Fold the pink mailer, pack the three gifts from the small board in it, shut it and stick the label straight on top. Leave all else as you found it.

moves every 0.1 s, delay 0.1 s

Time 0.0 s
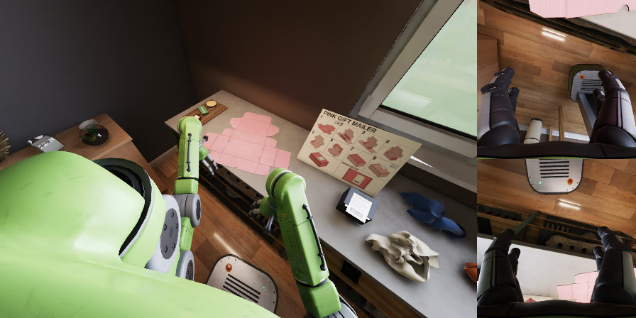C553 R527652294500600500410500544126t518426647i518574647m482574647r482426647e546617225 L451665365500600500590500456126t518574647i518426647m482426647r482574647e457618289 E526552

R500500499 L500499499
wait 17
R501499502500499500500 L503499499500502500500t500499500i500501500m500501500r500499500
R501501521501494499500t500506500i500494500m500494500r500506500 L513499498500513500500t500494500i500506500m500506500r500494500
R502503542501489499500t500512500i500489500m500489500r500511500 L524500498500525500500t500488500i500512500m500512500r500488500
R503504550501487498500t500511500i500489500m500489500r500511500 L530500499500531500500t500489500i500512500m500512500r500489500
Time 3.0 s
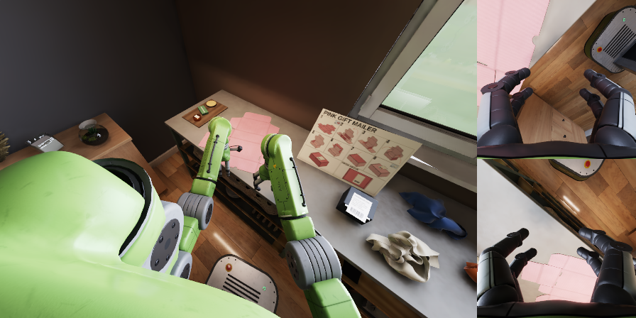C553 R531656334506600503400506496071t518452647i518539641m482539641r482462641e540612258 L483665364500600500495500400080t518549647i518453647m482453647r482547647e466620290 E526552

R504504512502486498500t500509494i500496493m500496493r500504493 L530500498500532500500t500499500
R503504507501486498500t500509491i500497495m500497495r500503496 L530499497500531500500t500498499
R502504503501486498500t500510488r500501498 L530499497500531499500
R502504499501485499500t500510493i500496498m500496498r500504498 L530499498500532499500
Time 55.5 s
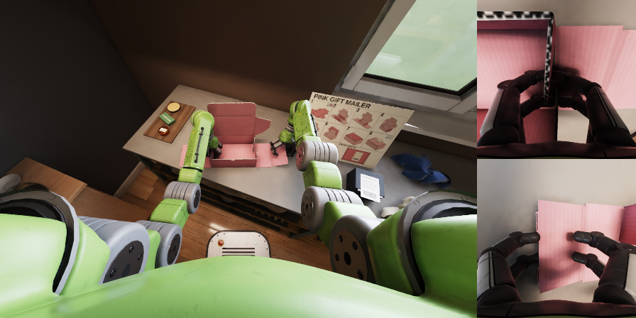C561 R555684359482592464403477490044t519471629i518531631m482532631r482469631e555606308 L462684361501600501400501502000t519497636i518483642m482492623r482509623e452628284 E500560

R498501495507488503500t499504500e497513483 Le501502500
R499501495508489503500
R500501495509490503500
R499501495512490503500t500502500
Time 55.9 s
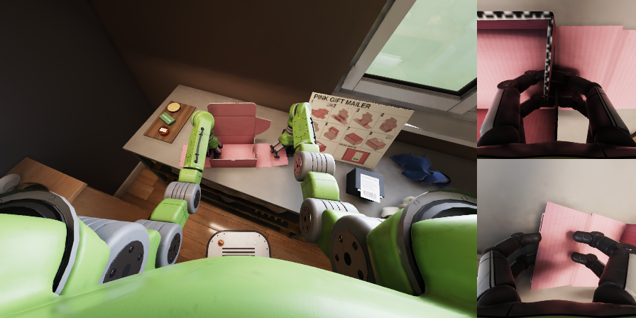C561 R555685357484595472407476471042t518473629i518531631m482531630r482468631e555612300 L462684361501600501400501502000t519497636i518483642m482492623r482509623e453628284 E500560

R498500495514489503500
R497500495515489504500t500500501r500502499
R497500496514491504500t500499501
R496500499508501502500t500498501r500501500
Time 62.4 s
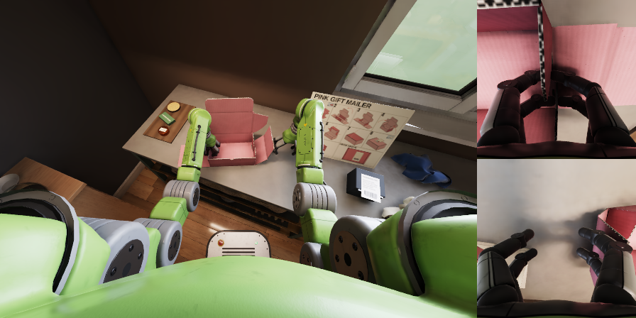C561 R553664353490599500401490502068t518458643i518542644m482542644r482458644e551616277 L459682362501600500400501503000t519496637i518483642m482492624r482509624e452628285 E500560

R471494501500500505500
R472495502500500506500
R472496501500500506500
R472497502501500506500
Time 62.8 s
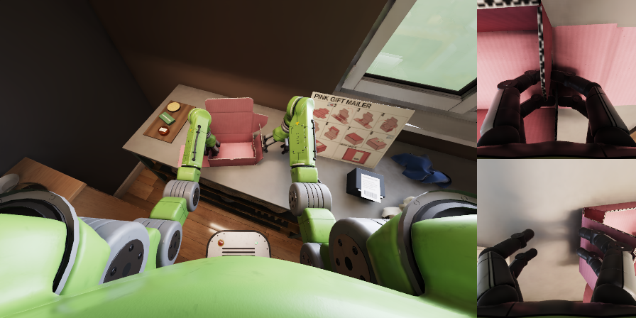C561 R538661354482598500402482503067t518458643i518541644m482542644r482458644e548616279 L459682362501600500400501503000t519496637i518483642m482492624r482509624e452628285 E500560

R471502503502500504500
R469509503504500503500
R470512504505500502500
R472512504505500501500
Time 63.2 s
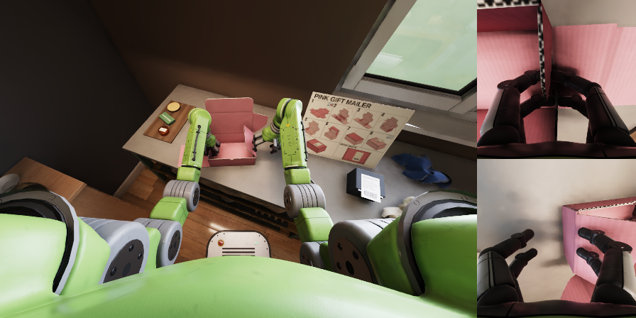C561 R526664356477597504403477501063t518458643i518537643m482541643r482458644e545620278 L459682362501600500400501503000t519497637i518483642m482492624r482509625e452628285 E500560

R470511504505500500500i500506501
R469509504505500499500i500512502
R481505503i500509501 Lt499501501
Ri500506501 Lt499500499
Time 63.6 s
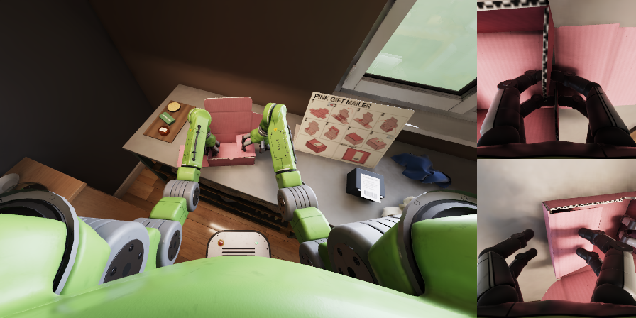C561 R515667358477597509403477500068t518458643i518543643m482542644r482458644e542622278 L459682362501600500400501502000t519496637i518483642m482493624r482509625e452628285 E500560

Ri500503501 L501500498t499498497
R501499499 Lt499497496i500511496
Ri500499500 Lt499494495
Ri500498500 Lt500492494
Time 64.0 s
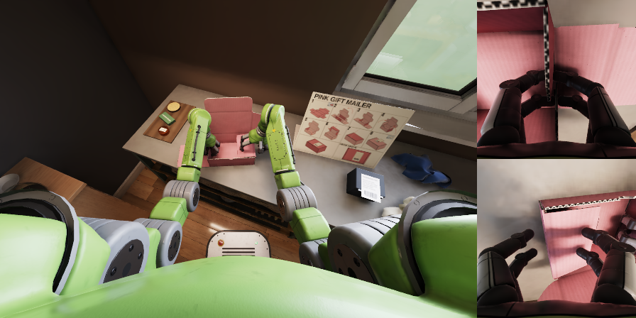C561 R514667358477597510403477500073t518458643i518547644m482542644r482458644e541623278 L459682362501600500400501502000t518500637i518486642m482493624r482509625e452628285 E500560

Ri500497500 L500500499t500488492
R501500499i500496500
Ri500496500
Ri500495500 Lt501498501
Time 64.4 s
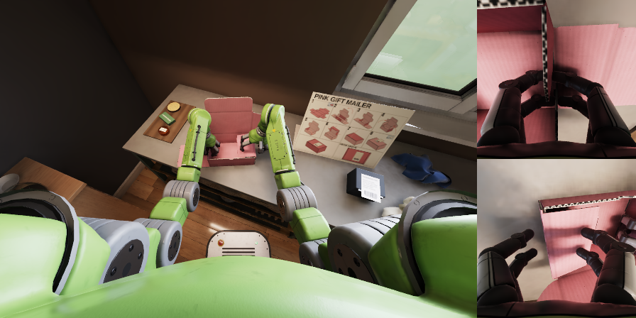C561 R515667358477597510403477500071t518458643i518545644m482542644r482458644e541623278 L459682362501600500400501502000t518498636i518484642m482493624r482509625e452628285 E500560

Lt501496499
Ri500496500 Lt501493497
Lt501490493
Ri500497500
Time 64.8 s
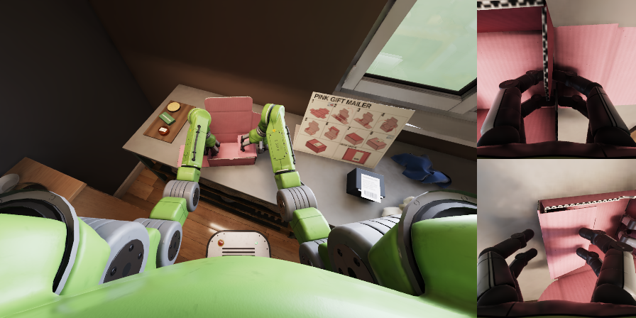C561 R515667358477597510403477500068t518458643i518542644m482542644r482458644e541623278 L459682362501600500400501502000t519498638i518485642m482493624r482509625e452628285 E500560

Lt500491493
R499500499t500504496i500495494m500496494r500504494 Lt499491493
R496500500501498500500t500505493i500495493m500495493r500505493
R495501501501496500500i500496493m500495493r500505493
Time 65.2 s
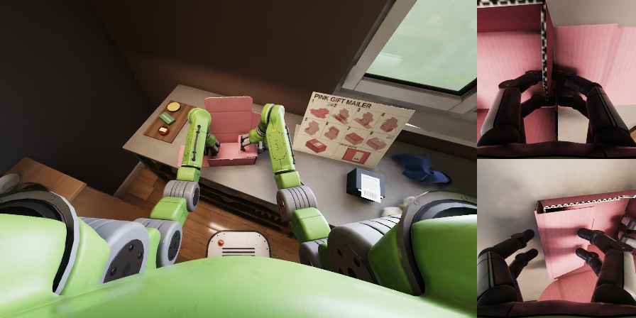C561 R514667359477597510403477499059t518462640i518537639m482538639r482462639e541623278 L459682362501600500400501502000t519498637i518484642m482493624r482509625e452628285 E500560

R495501501501496500500t500503495i500496493m500496493r500504493
R496501501502496500500t500501499i500496493m500496493r500505493
R498503502t500497504i500495495m500496495r500499501
R500505502i500495498m500495498
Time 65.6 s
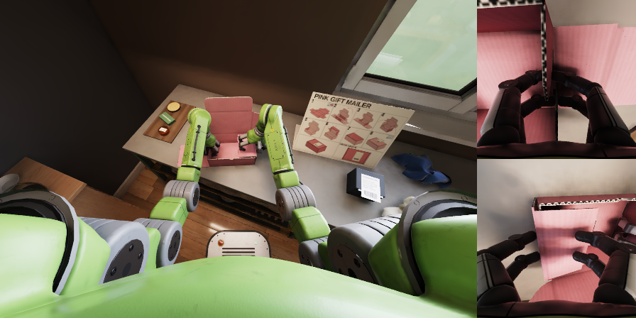C561 R512668360477597511403477493054t518463637i518533631m482532631r482466633e540623278 L459682362501600500400501502000t518498637i518484642m482493624r482509625e452628285 E500560

R501507502501500500500t500497504i500494500m500495500
R502509502502500499500i500495500m500495500
R503509502504501498500i500495500m500495500
R503510501505501496500i500495500m500495500
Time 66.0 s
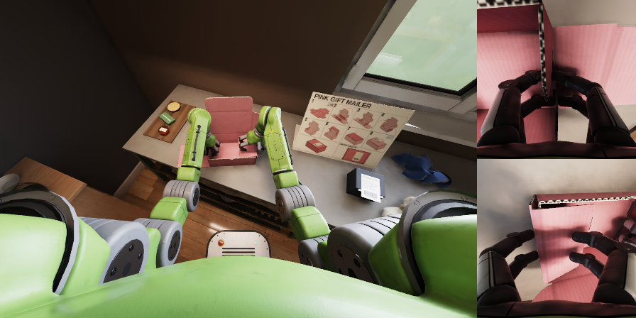C561 R513671361477597512403478493053t518460641i518529630m482527631r482463637e540624278 L459682362501600500400501502000t518497637i518484642m482493624r482509625e452628285 E500560

R504511501506501494500i500499500m500495500
R505512502508502492500i500501500m500495500
R505513502511502492500m500495500
R504514501513502492500m500495500
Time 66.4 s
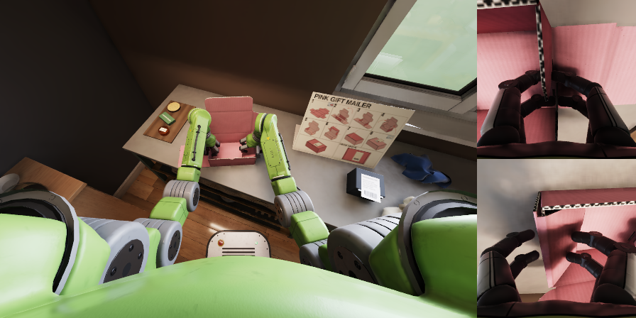C561 R515676362488596525401489493053t518460641i518529630m482522631r482463637e540628272 L459682362501600500400501502000t518497637i518484642m482493624r482509624e452628285 E500560

R504513501514503493500t500510495i500494499m500494498r500508499
R504512502513502495500t500511492
R504510502513502497500t500509492r500508498
R504508501512501498500t500504494i500496499m500495499r500505497
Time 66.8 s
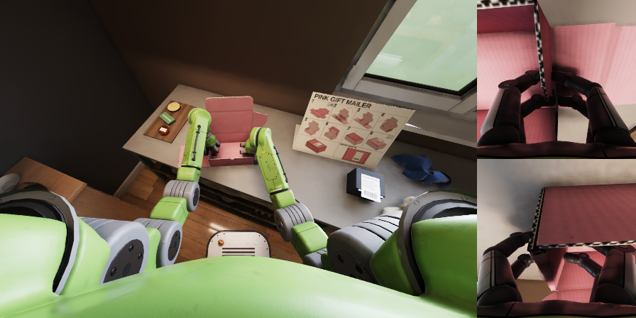C561 R516681364496590543400498495037t518470634i518524630m482518629r482470636e541633264 L459682362501600500400501503000t518497637i518484642m482493624r482509624e452628285 E500560

R504505500509501499500t500502496i500496498m500495498r500504496
R504501500506501499500t500506496i500492498m500490498r500507493
Rt500507497i500490498m500488497r500508494
R503499500502500500500t500507498i500490498m500488496r500507495
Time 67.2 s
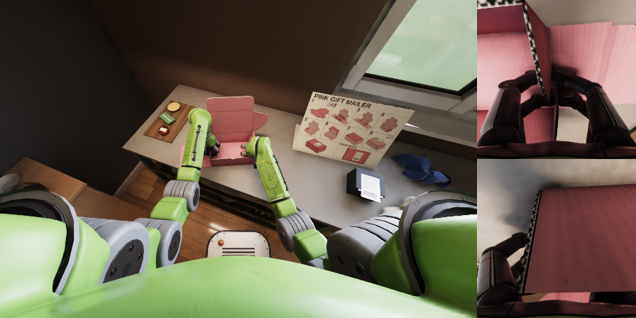C561 R517682365498586551400500496029t518475629i518520628m482515629r482476630e542635260 L460682362501600500400501503000t519497637i518484643m482492624r482509625e452628285 E500560

R503499499502500500500t500505499i500491498m500489496r500506498
R503499499t500505499i500490497m500489495r500507497
R502499499t500506498i500490496m500488494r500508497
R502499499i500489495m500487492r500509496
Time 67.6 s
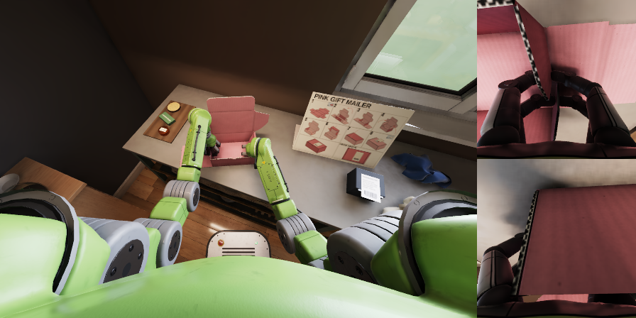C561 R517681365497585552400499496024t518477629i518517629m482513630r482478629e542635258 L460682362501600500400501503000t519497637i518484643m482492624r482509625e452628285 E500560

R502498499t500506497i500489495m500487492r500509496
Rt500506497i500490495m500487492r500509496
R501498499t500506498m500487493r500509496
R500498499i500492496m500487493r500509496
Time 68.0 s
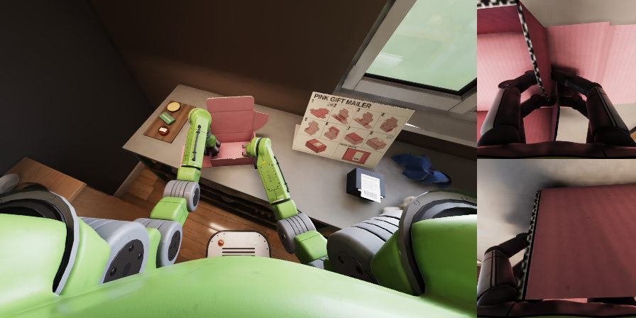C561 R518681365497585552400500496016t518480628i518512627m482510629r482481628e542635258 L460682362501600500400501503000t519497637i518484643m482492624r482509625e452628285 E500560

R500498499t500506498i500493496m500487492r500509496
R500498499i500493496r500509496
R500498499t500506498m500487492r500509496
R500498499m500487491r500510495
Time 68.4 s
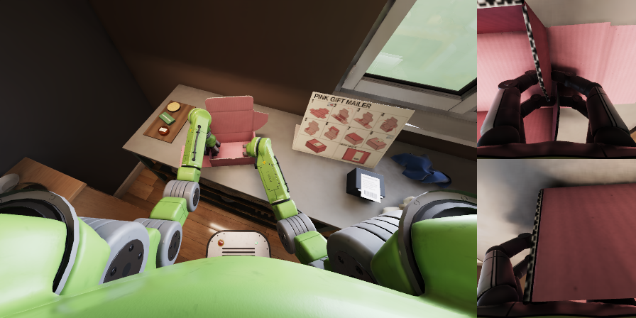C561 R518681364498585552400500496011t518482627i518509626m482508628r482483628e542635258 L460682362501600500400501503000t519497637i518484643m482492624r482509625e452628285 E500560

R500498499t500505498i500495497m500487491
R500498499t500505498m500487491r500510495
Rt500505497i500495498m500486490r500510494
Rt500506497r500511494
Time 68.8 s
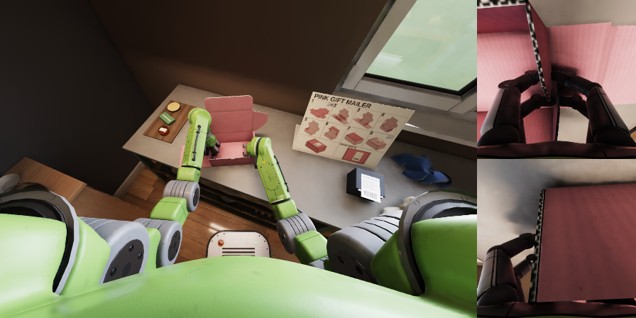C561 R518680364498585552400500496006t518484627i518506625m482506628r482484627e542635258 L459682362501600500400501503000t519497637i518484643m482492624r482509625e452628285 E500560

Rt500513496i500486494m500479488r500518492
Rt500514495i500485492m500478487r500518491
R500500500t500512495i500487493m500480487r500517492
R500503501501500501500t501510495i500489493m500482488r500514492
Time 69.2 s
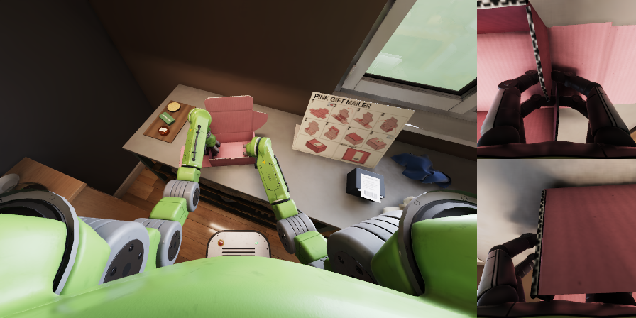C561 R518680364498585552400500495005t518484629i518505627m482505630r482485629e542635258 L459682362501600500400501503000t519497637i518484643m482492624r482509625e452628285 E500560

R501506502t501507496i500492495m500486491r500510495
R501507502501500500500t500505497i500495497m500489493r500507496
R501509501501500500500t500504498i500497498m500491494r500505497
R501511500t500504499i500498499m500491495r500504498
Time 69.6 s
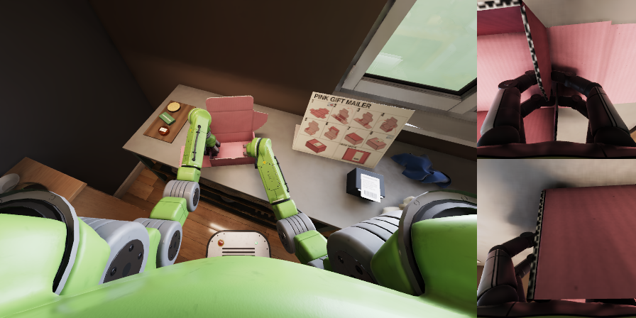C561 R518682366497584554400500494005t518484629i518505626m482505629r482484629e542636259 L460682362501600501400501503000t519497637i518484643m482492624r482508625e452628286 E500560

R501513500i500497499r500505498
R501514500
R501515500t500505499i500498500r500506498
hold
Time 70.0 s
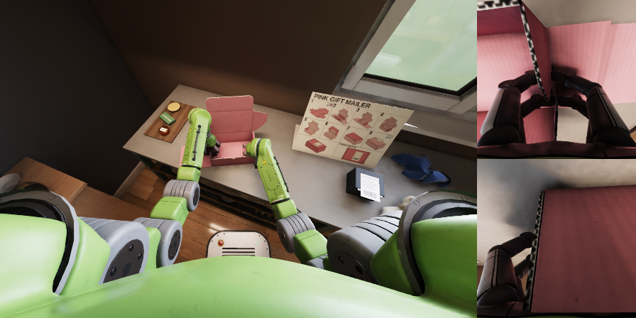C561 R517682367497584554400500494006t519484629i518505626m482505629r482484628e542636260 L460682363501600501400501503000t519497637i518484643m482492624r482508625e452628287 E500560

hold
L502500501t500499500i500511496m500508496r500493495
Rt500509496i500492496m500485492r500512495 L504500501t500500501i500505498m500503498r500497498
Rt500514492i500485490m500478485r500519489 L504500501t500500499i500500501m500499500r500500501
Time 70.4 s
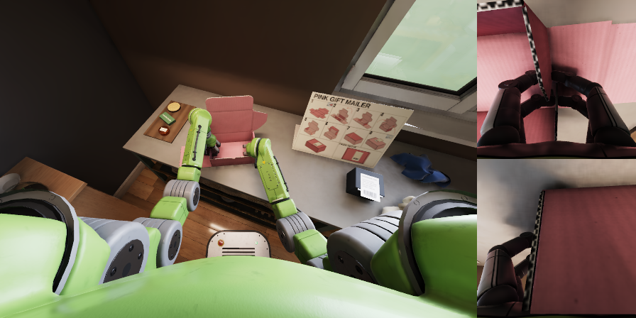C561 R518682367497584554400500494005t519484629i518505627m482505629r482484628e542636260 L460682363501600500400501502000t519499638i518484642m482492624r482509625e452628287 E500560

Rt500515492i500484489m500477484r500520488 L504496501t500500499i500499502r500501500
L503475501t500501499i500498502m500498500r500502500
Rr500521488 L499455501t500502499i500498502m500497500r500503500
L489453500500500498500t500505499i500495502m500495500r500505500
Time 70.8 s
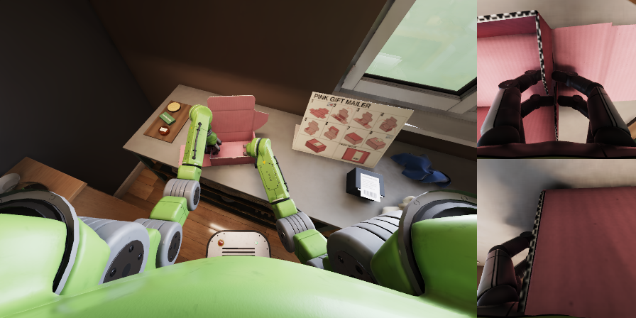C561 R517683367497584554400500494005t519484629i518505626m482505629r482484628e542636260 L461672363501600501400501503003t519500637i518481645m482490624r482510625e453625288 E500560

L475464498499501495500t500517498i500478503m500487503r500512503
L456483496498501493500t500526496i500467503m500482505r500518504
L439500493498502492500t500524496i500468501m500483505r500517505
L433517492499502492500t500516497i500479499m500490503r500510503
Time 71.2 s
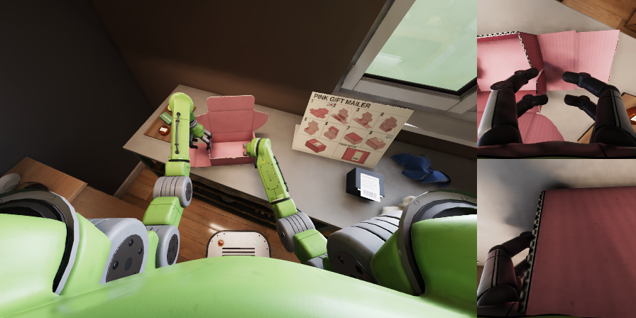C561 R517683367497584554400500494005t519484629i518505626m482505629r482484628e542636260 L443663360510599500401510505056t518524633i518453649m482474629r482526629e444621287 E500560

L438530492499501493500i500491498
L455534494499501494500m500498501
L474531497499501495500t500500499i500501499r500501500
L489527499i500502499
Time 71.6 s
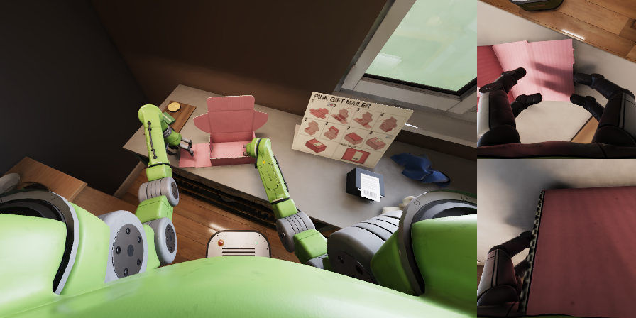C561 R518683367497584554400500494005t519484629i518505626m482505629r482484628e542636260 L425675357520598498402520506071t518531632i518444647m482470630r482530630e436624286 E500560

L497522501i500504500
L501512501i500504500
L501504501i500504500
Li500505500
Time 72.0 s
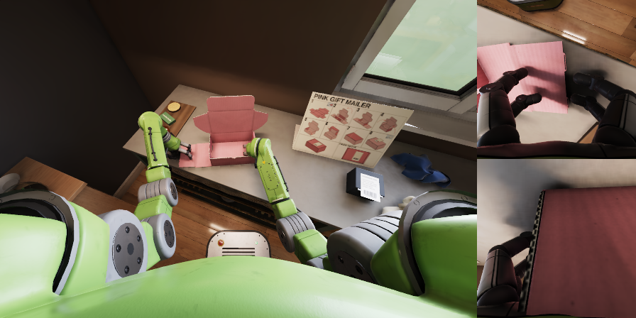C561 R518683367497584554400500494005t519484629i518505626m482505629r482484628e542636260 L423682357521598498402521506066t518531631i518449647m482469631r482531630e434627286 E500560

Li500505500
Li500505500
Li500505500
L501499501i500505498
